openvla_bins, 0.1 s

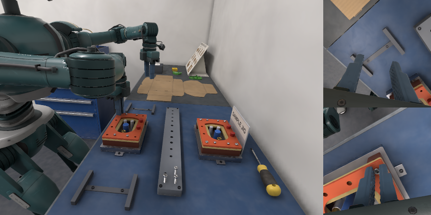R -176 17 715, -4 90 44, 33 -40 86, 9. L -62 -163 855, -4 90 43, 54 39 -75, 42. Base. Camera 1202, 4 -90 -43

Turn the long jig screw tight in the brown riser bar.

128 128 128 128 128 128 0 128 128 128 128 128 128 97 128 128 128
